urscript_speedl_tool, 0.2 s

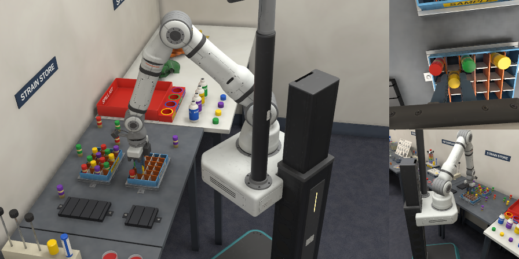R -249 1129 1381, 0 100 1, 22 -1 97, 20. Base. Camera 1190, -2 57 82, 100 4 0

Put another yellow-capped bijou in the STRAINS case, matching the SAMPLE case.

speedl(in_tool([0.000, 0.000, 0.000, 0.00, 0.00, 0.00]), a=5)
rq_move(170)
set_base([0.000, 0.000, 0.00])
